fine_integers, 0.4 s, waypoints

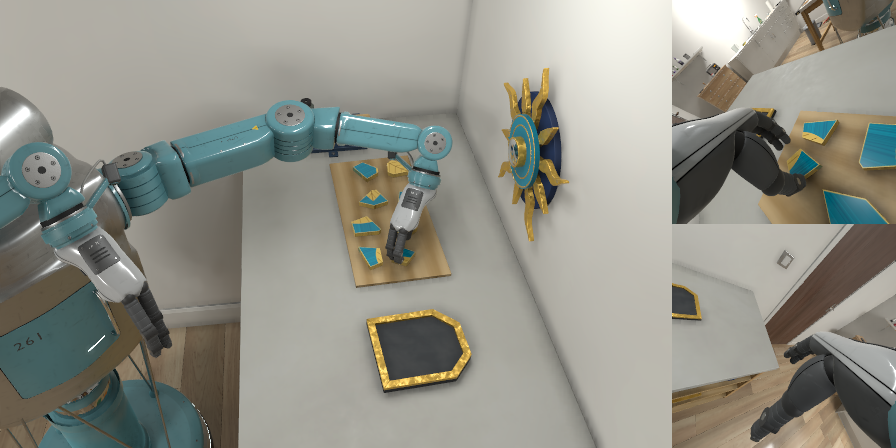R 405 66 318, 0 0 -100, 100 0 0, 96, tips 15 -12 123, 21 106 124, 4 106 125. L 416 612 50, 0 0 -100, -35 94 0, 50, tips 15 -14 124, 24 -79 125, 6 -79 125. Camera 947 -83 966, -52 49 -70, 71 71 -2
40460,6610,31808,-22200,-22217,21,9600,1502,-1199,12308,2122,10561,12426,404,10631,12534,41640,61211,5029,5584,-30887,58,4967,1513,-1427,12410,2356,-7894,12509,589,-7894,12483

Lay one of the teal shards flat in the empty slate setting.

40401,6634,31865,-22209,-22210,7,9600,1500,-1198,12309,2123,10560,12426,403,10630,12534,41366,61379,1930,5604,-30886,18,4973,1525,-1412,12388,2360,-7870,12541,590,-7901,12479
